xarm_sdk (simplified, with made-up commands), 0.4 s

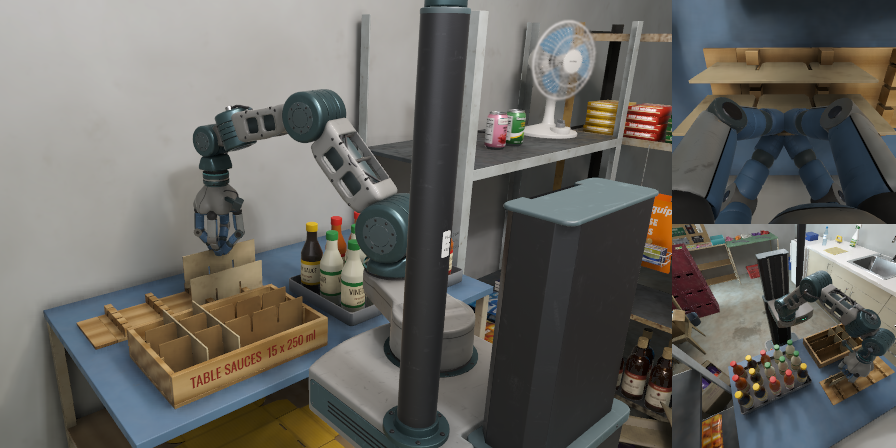R 659 78 133, 1 0 -100, 70 72 0, 2, tips 0 -10 155, 10 0 156, 0 10 156, -11 0 156. Base. Camera -469 641 613, 73 -60 -32, -63 -78 1
arm.set_servo_cartesian([659.2, 77.6, 133.1, 179.7, 0.3, 135.7])
arm.set_gripper_position(8)
arm.move_thumb(0.0, -10.3, 155.1)
arm.move_index(10.2, 0.0, 155.5)
arm.move_middle(0.0, 10.2, 155.8)
arm.move_ring(-10.5, 0.0, 156.1)
base.move(0.0, 0.0, 0.0)

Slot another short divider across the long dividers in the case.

arm.set_servo_cartesian([624.7, 88.2, 187.9, 179.9, 0.2, 135.7])
arm.set_gripper_position(0)
arm.move_thumb(0.0, 15.5, 137.1)
arm.move_index(-27.9, 0.0, 122.2)
arm.move_middle(0.0, -28.9, 122.3)
arm.move_ring(28.9, 0.0, 121.5)
